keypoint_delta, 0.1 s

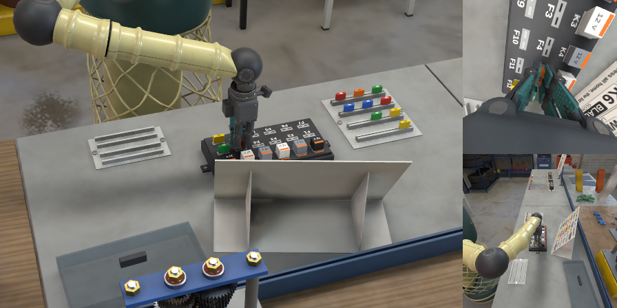R 55 1262 1497, 0 100 0, 31 0 -95, 8. Base. Camera 1336, 2 66 75, 100 -2 0

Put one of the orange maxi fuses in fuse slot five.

R500512500503501493498501508 B500500500
